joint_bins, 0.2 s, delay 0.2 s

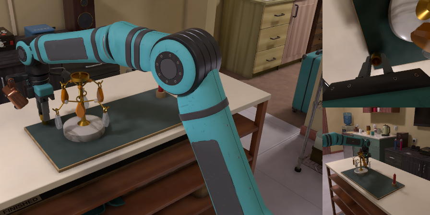R joints -3 22 83 0 75 -75, 872 38 47, 0 0 -100, -98 21 0, 28. Camera -57 567 615, 56 -69 -47, -77 -64 3

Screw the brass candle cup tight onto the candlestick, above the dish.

124 124 122 126 137 105 51
